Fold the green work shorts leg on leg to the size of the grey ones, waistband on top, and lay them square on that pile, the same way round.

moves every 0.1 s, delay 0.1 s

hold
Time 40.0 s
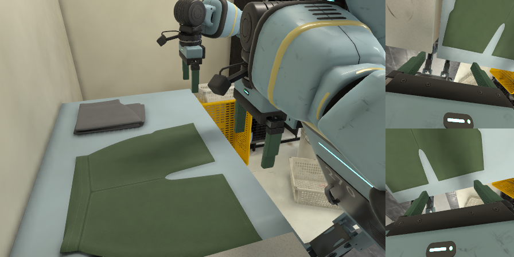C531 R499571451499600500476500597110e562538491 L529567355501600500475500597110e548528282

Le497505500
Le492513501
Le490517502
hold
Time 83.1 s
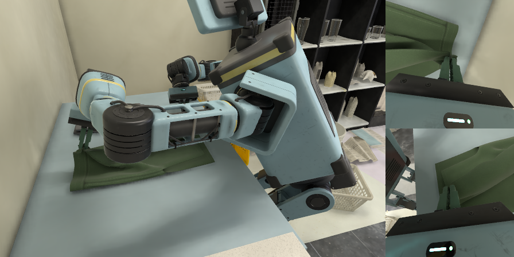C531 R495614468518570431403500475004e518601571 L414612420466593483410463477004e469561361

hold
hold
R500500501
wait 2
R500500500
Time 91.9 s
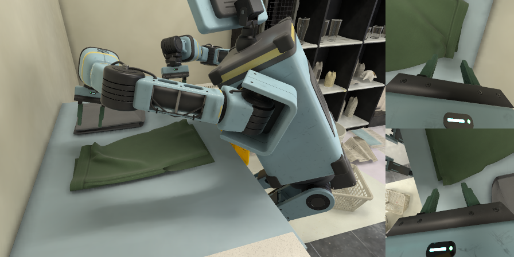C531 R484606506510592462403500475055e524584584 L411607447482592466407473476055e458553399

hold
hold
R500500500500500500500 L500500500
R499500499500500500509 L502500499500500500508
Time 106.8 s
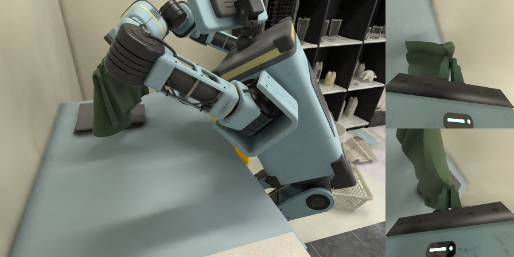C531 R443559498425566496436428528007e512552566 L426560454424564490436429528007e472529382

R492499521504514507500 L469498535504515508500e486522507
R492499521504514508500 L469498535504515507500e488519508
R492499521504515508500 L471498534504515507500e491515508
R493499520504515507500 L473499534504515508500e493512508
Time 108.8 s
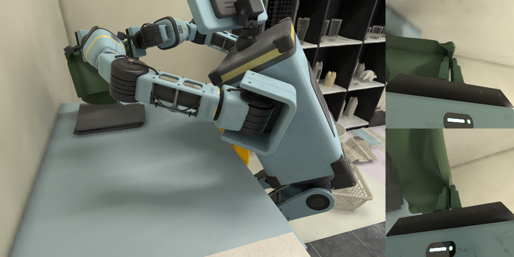C531 R426560535434534567486407533007e509549559 L382561517430534563486407534006e459554415

R493501509502505501500 L492500517503505502500
R494501509502505502500 L493500516502505502500
R495500508502504502500 L494500515502505501500
R495500506502504501500 L495500513502504501500
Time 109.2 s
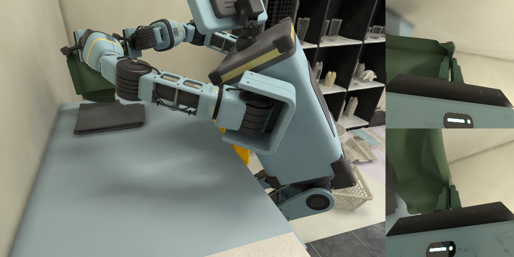C531 R423561539439530573490405531007e508550557 L379561524434530569490406531006e460556423

R497500504 L497500507
L499500501501501501500
L500499500
hold
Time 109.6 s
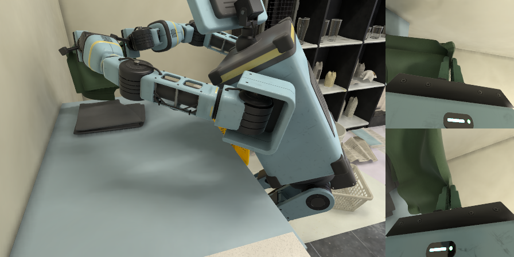C531 R422561541441529575491405530007e507550556 L377562527436528572492405530006e461558428

hold
hold
R500500500501500501500
hold
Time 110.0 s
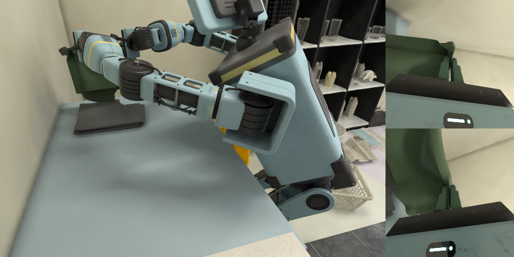C531 R422561541441529575491405530007e507550556 L377562527436528572492405530006e461558428

hold
hold
hold
hold
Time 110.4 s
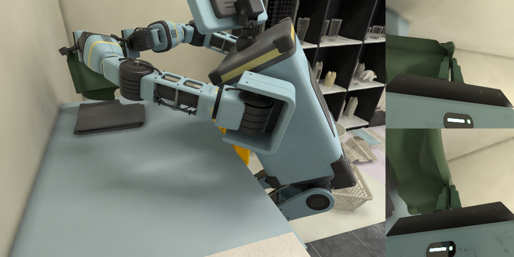C531 R422561541440528575492405529007e507550556 L377562527436528572492405530006e461558428

hold
hold
hold
hold
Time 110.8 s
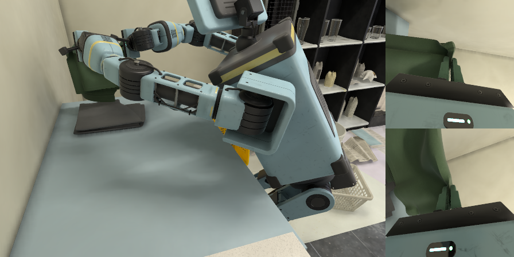C531 R422561541440528575492405529007e507550556 L377562527436528572492405530006e461558428

hold
hold
hold
hold
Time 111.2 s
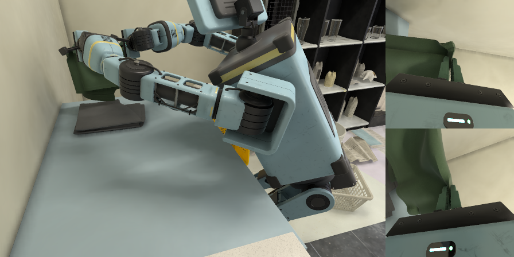C531 R422561541440528575492405529007e507550556 L377562527436528572492405530006e461558428

hold
hold
hold
hold
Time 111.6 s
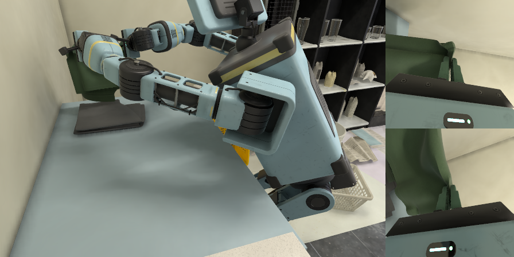C531 R422561541440528575492405529007e507550556 L377562527436528572492405530006e461558428

hold
hold
hold
hold
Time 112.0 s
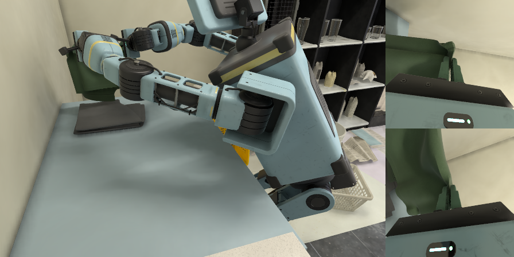C531 R422561541440528575492405529007e507550556 L377562527436528572492405530006e461558428

hold
hold
hold
hold
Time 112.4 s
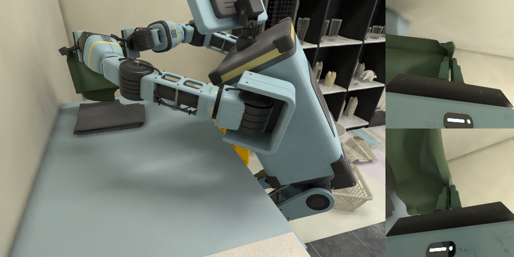C531 R422561541440528575492405529007e507550556 L377562527436528572492405530006e461558428

hold
hold
hold
hold
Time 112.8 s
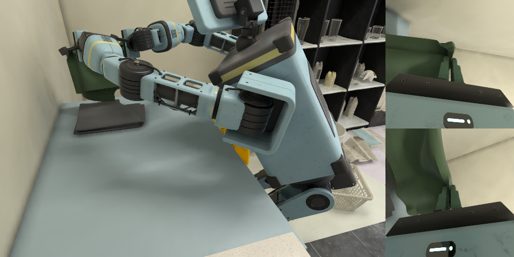C531 R422561541440528575492405529007e507550556 L377562527436528572492405530006e461558428

hold
hold
hold
hold
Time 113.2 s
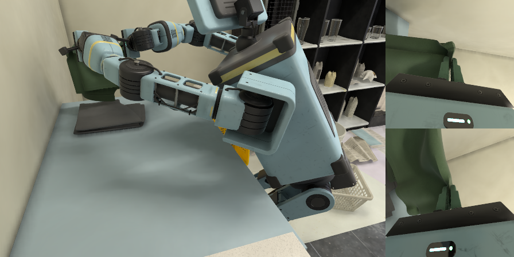C531 R422561541440528575492405529007e507550556 L377562527436528572492405530006e461558428

hold
hold
hold
hold
hold
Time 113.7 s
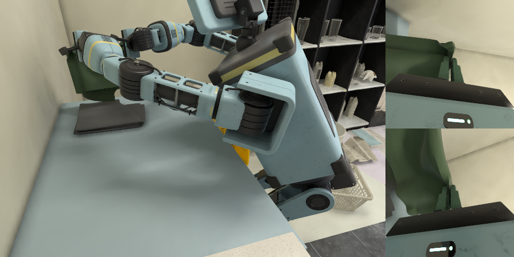C531 R422561541440528575492405529007e507550556 L377562527436528572492405530006e461558428

hold
hold
R499501503501500500500e501498501 L499501504502500501500
R498503507502500501500e501498502 L498503508503500501500
R498505510503500502500 L498506509503500501500
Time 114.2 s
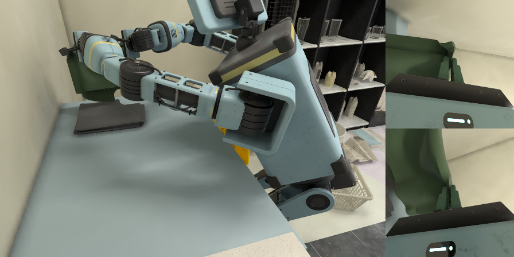C531 R422561542440528575492405528007e507550556 L377562528436527572492404529006e461559429

R498508509504500501500 L497507508504500501500
R499510505504500501500 L498509506504500501500
R500511502 L499511502
R500513500 L500513500501500501500
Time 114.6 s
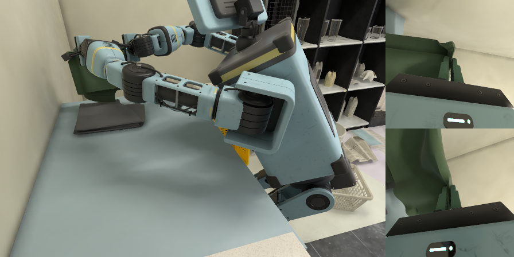C531 R421565545440523577493403524007e508552558 L376566531436523573493403524006e461562432

R500516499 L500515499
R500517499 L500517499
R501516498 L500516498
R502515497 L501514498500500500500
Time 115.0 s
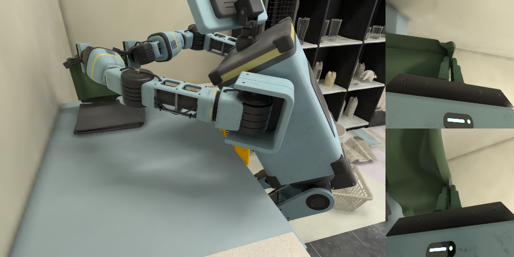C531 R421572545440523577493403523007e507555558 L376573531436522574494403524006e461566431

R501513496499500500500 L501514496
R501512495 L501512495499500500500
R501511495 L501510495
R502509496500500500500 L502509496
